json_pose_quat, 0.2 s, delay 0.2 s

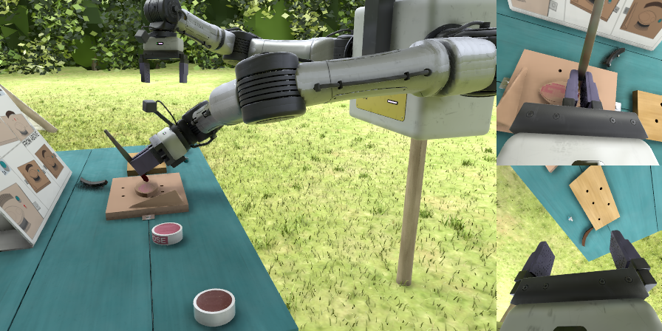R 555 -296 238, 6 13 -99, 92 -38 1, 94. L 633 -62 69, 86 10 -50, 11 -99 -1, 8. Base. Camera 601 846 330, -22 -93 -29, -97 24 -1
{"right": {"position": [0.555, -0.296, 0.238], "rotation": [0.036, -0.829, -0.554, -0.059], "gripper": 0.094}, "left": {"position": [0.633, -0.062, 0.069], "rotation": [0.032, -0.866, -0.044, -0.498], "gripper": 0.008}, "base": [0.000, 0.000, 0.000]}

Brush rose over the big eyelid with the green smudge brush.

{"right": {"position": [0.555, -0.297, 0.238]}, "left": {"position": [0.634, -0.055, 0.066], "rotation": [0.028, -0.866, -0.046, -0.498], "gripper": 0.000}}
